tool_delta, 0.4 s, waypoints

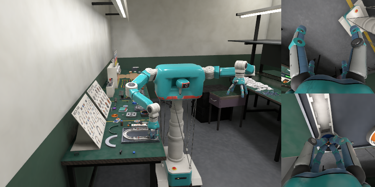R 74 692 1194, -1 100 -1, 79 1 61, 10, tips 0 -11 122, 13 0 122, 0 13 122, -11 0 122. L 726 444 1387, 0 100 0, -100 0 -6, 126, tips 0 73 123, 73 0 123, 0 -73 123, -73 0 123. Base. Camera 1516, -1 30 96, 100 2 0

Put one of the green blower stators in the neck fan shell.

R500500501500500500501t500498500i502500500m500502500r498500500 L500500500t500500500 B500500500
